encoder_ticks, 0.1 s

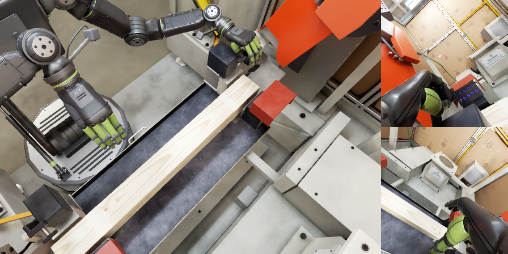R joints 110 7 -86 105 -106 96 -83, 422 74 916, 0 0 -100, 100 0 0, 96, tips 15 -12 123, 21 106 124, 4 106 125, -13 107 122, -28 104 102. L joints 10 32 49 71 86 -56 -70, 489 621 721, 72 -1 -69, -69 0 -72, 12, tips 15 -30 124, 22 -60 126, 5 -54 126, -13 -60 123, -27 -53 109. Torso joints 238. Camera 764 7 1526, -28 31 -91, 71 71 2
3296,2130,1066,3247,838,3138,1103,96,15,-12,123,21,106,124,4,106,125,-13,107,122,-28,104,102,2162,2415,2603,2860,3027,1413,1251,12,15,-30,124,22,-60,126,5,-54,126,-13,-60,123,-27,-53,109,238

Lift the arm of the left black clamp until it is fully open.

3297,2132,1067,3252,838,3139,1106,96,15,-12,123,21,106,124,4,106,125,-13,107,122,-28,104,102,2148,2389,2650,2889,3080,1397,1203,0,18,-58,113,20,-43,119,5,-46,122,-12,-52,120,-27,-53,109,238
